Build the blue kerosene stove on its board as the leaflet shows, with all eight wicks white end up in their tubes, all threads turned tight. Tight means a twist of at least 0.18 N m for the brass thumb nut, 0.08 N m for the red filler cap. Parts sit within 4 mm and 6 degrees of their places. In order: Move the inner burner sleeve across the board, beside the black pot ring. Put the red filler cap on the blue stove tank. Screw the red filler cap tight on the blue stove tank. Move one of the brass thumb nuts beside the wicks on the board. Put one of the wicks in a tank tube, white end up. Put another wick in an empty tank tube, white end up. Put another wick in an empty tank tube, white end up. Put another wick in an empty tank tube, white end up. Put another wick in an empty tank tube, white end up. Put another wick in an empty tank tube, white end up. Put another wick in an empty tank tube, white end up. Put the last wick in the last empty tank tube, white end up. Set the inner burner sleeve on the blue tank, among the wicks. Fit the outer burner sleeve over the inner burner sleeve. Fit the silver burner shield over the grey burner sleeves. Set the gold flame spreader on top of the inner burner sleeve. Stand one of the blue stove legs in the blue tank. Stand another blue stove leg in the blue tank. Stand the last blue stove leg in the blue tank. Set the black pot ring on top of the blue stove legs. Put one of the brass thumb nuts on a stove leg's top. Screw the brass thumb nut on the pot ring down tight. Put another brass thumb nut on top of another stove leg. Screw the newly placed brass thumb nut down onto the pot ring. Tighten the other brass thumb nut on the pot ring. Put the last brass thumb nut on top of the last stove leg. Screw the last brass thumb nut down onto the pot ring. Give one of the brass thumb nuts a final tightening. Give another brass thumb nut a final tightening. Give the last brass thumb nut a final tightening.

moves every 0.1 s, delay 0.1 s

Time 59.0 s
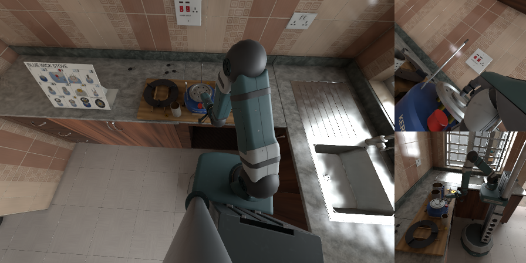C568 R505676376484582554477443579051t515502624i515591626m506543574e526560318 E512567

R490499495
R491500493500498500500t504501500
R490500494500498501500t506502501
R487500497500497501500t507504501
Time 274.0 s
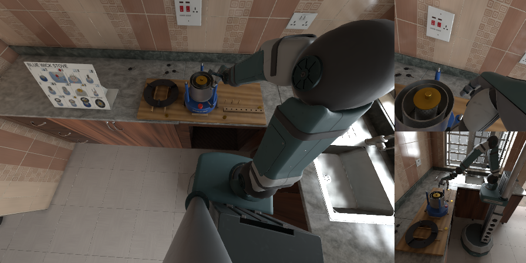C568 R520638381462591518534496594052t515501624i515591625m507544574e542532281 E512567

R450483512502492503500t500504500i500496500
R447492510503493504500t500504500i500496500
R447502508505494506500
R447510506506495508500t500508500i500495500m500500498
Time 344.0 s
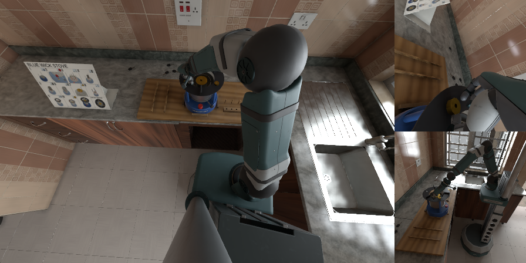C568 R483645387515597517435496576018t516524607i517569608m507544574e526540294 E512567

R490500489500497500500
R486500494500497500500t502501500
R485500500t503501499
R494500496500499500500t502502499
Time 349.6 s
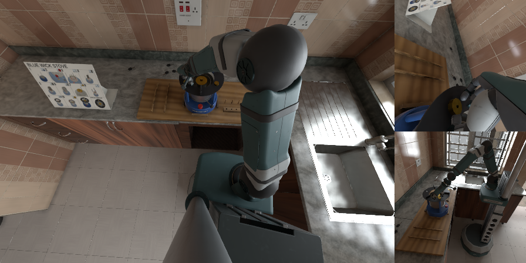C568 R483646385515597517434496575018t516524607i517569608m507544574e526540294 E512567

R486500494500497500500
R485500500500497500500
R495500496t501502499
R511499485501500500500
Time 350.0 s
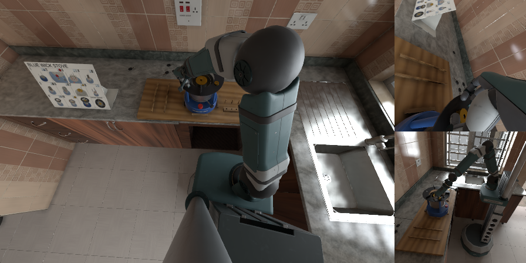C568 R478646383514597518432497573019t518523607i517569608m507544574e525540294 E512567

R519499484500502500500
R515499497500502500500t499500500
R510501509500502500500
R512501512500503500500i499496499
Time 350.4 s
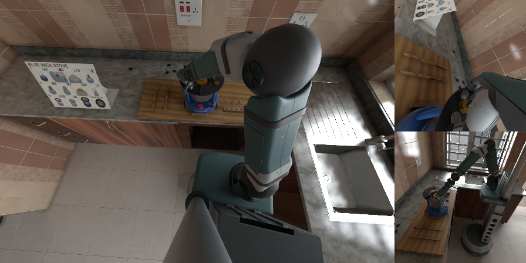C568 R484645380515597519433496574018t517525606i518572608m507544574e528538291 E512567

R515501506500503500500
R515500500i500496499
R506500505i500495498
R490500517
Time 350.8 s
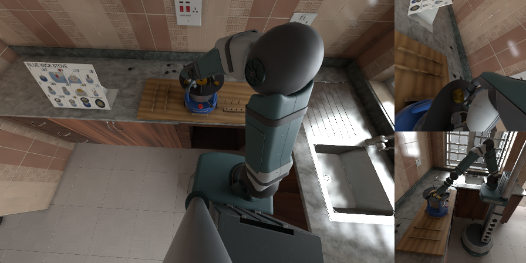C568 R488646382516597518435496576019t517524606i517572608m507544574e529538291 E512567

R482500517500498500500i500496499
R486501502500497500500i500500501
R491500490500497500500i500502501
R491499488500497500500
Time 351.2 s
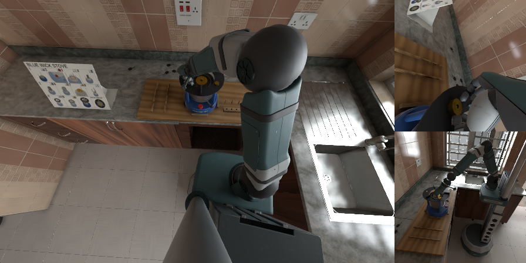C568 R483646385515597518433497575017t515524607i517568607m507544574e526540294 E512567

R487499493500497500500
R485500499500497500500t503501499
R494500496t502502499
R511500485501500500500
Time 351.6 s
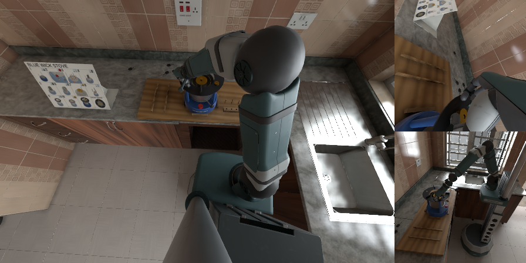C568 R479646382515597519430497572018t518524606i517569608m507544574e525540293 E512567

R519499485501502500500
R516499497500502500500t499500500
R510500509499503500500
R512501512499503500500i499496499
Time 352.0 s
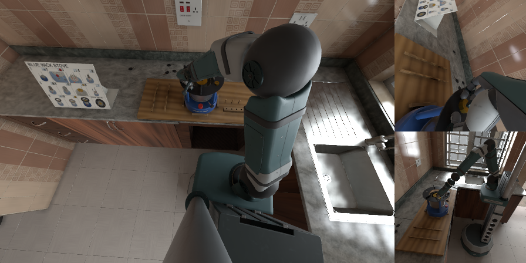C568 R484645380515597520432496573018t518525606i518573608m507544574e528538291 E512567

R515501507500503500500
R515500501i500496499
R505500505i500495498
R489500516500499500500
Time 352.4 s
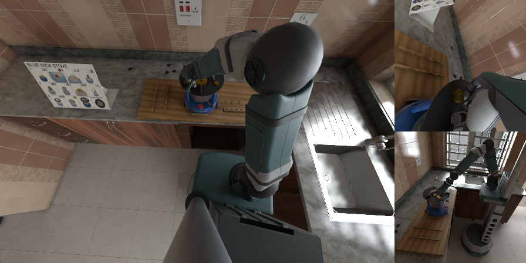C568 R488646382516597519434496575018t517524606i517572608m507544574e528538291 E512567

R482501516500498500500i500496499
R487501502500497500500i500500501
R492499490i500502501
R491499488501497500500
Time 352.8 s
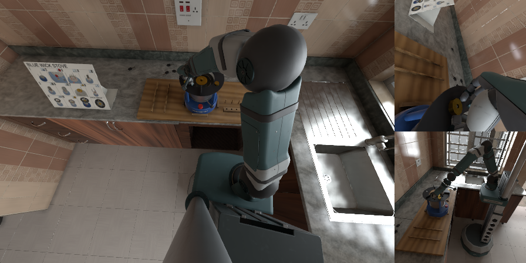C568 R483646385516597519432497574017t515524607i517568607m507544574e526540294 E512567

R487500493500497500500
R484500499500497500500
R494500496t502502499
R511500486500500500500
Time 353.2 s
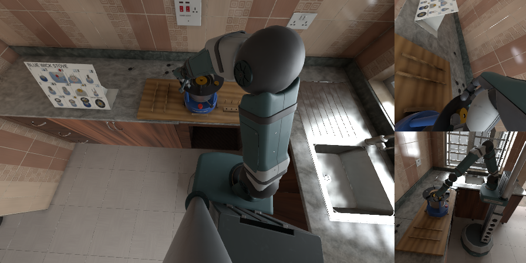C568 R478646383515597520429496571019t518523607i517569608m507544574e525540294 E512567

R520500485500502500500t500502499
R515499497500502500500
R510500509500502500500t499500500
R512501512499503500500i499495498
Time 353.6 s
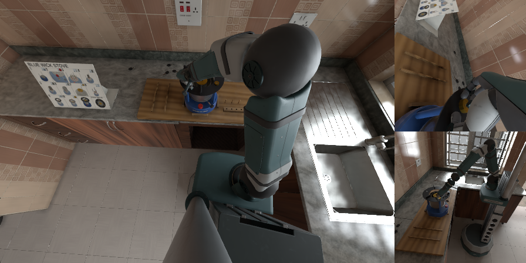C568 R484646380516597521431496572018t518525606i517573609m507544574e527538291 E512567

R515500507499503500500
R516500501500502500500i500495499
R508500502i500495499
R496501508i500494498
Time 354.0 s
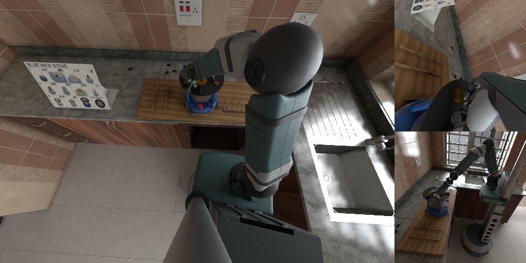C568 R489646382517597520434496575018t517525606i517571608m507544574e528538291 E512567

R488500510501496498500i500496499
R488500505503490494500i500499500
R493500498505487492500i500502501
R496500495506486492500
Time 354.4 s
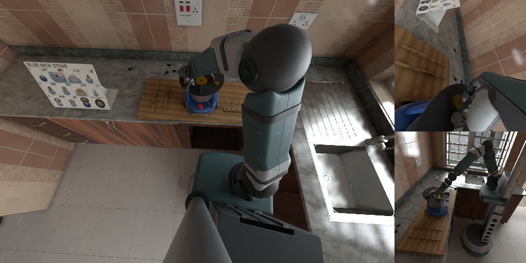C568 R485646385520595524427498568015t517525606i517567607m507544574e527540293 E512567

R496500495507487492500
R496500497507487492500
R498500497508487492500
R499500498509488492500
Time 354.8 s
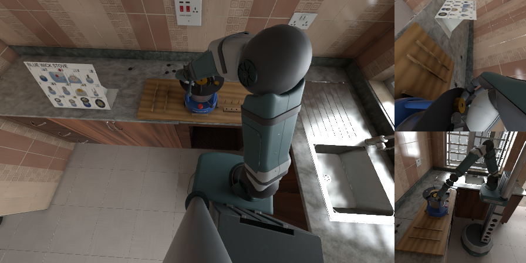C568 R484646384526589538415502553017t517525606i517569608m507544574e526539292 E512567

R499500499507491494500
R499500499504495497500
R500500500
Ri499501500
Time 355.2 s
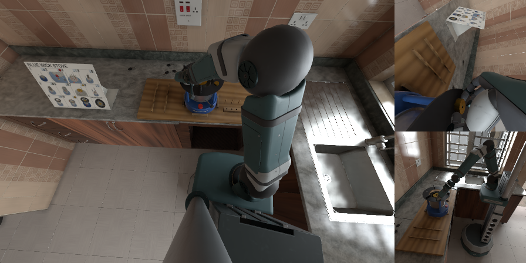C568 R483645384527583548410504543017t517525606i517569608m507544574e526539291 E512567

hold
R500500500501499500500t500498500i500502500
R500500500502498499500i500501500
R500500499505496498500
R500500499507495497500
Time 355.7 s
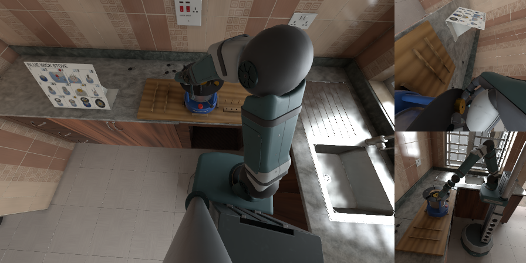C568 R483645384527582550409504542018t517524606i517570608m507544574e526539291 E512567

R500500500507495497500
R500500500506496498500
R500500500504497498500
hold
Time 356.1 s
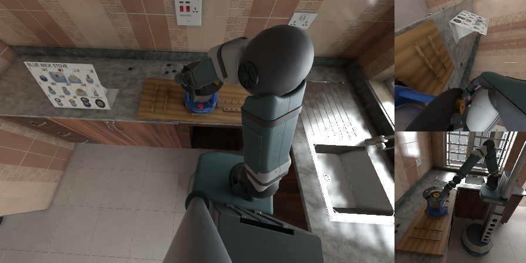C568 R483645384526576559407504536019t517523606i517570608m507544574e526539291 E512567

hold
Rt501505500i501495500
hold
Ri500495500
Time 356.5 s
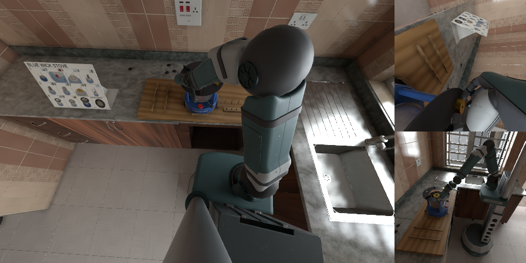C568 R483645384526575561406504535018t517524606i517570608m507544574e526539291 E512567

Ri500495500
Rt500502500i500495500
Rt499497500i500499500
Rt500505497i501494496m500500499
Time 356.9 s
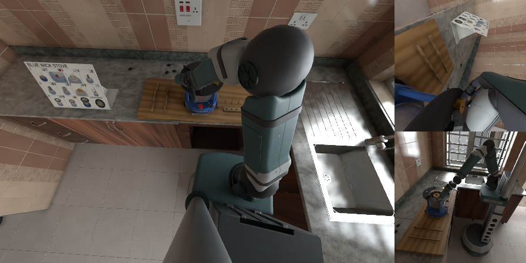C568 R483645384526575561406504535012t517527606i518564608m507544574e526538291 E512567

Rt501513494i503487492m500500497
Rt502519492i504482489
R500500499497503502500m500500497
R500500500493505503500t502519492i504480490m500500497
R500500500490508505500t502519491i504480489m500500497
